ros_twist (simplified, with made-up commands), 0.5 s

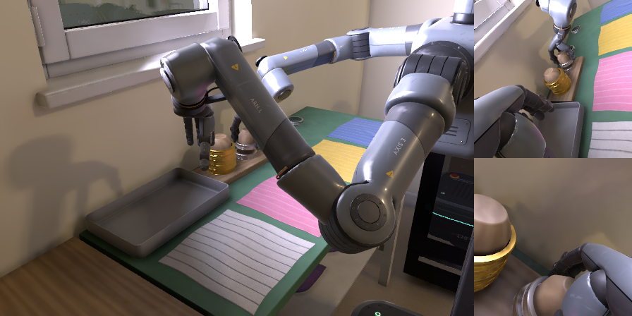R 599 2 854, 2 -1 -100, 99 -14 2, 65, tips 16 5 123, 27 86 125, 6 87 125, -14 43 56. L 448 392 1005, 0 -1 -100, -60 80 -1, 96, tips 17 13 122, 29 -106 123, 6 -107 125, -18 -107 121. Base. Camera -34 967 1344, 52 -74 -43, -83 -56 -3

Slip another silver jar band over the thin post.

right_twist: {linear: {x: 0.000, y: 0.000, z: 0.000}, angular: {x: 0.00, y: 0.00, z: 0.00}}
right_gripper: {position: 0.068}
right_thumb: {thumb_x: -0.003, thumb_y: -0.023, thumb_z: 0.000}
right_index: {index_x: 0.000, index_y: 0.015, index_z: 0.000}
right_middle: {middle_x: 0.000, middle_y: 0.015, middle_z: 0.001}
right_ring: {ring_x: 0.000, ring_y: 0.000, ring_z: 0.000}
left_twist: {linear: {x: 0.000, y: 0.000, z: 0.000}, angular: {x: 0.00, y: 0.00, z: 0.00}}
left_gripper: {position: 0.096}
left_thumb: {thumb_x: 0.000, thumb_y: 0.000, thumb_z: 0.000}
left_index: {index_x: 0.000, index_y: 0.000, index_z: 0.000}
left_middle: {middle_x: 0.000, middle_y: 0.000, middle_z: 0.000}
left_ring: {ring_x: 0.000, ring_y: 0.000, ring_z: 0.000}
cmd_vel: {linear: {x: 0.000, y: 0.000}, angular: {z: 0.000}}
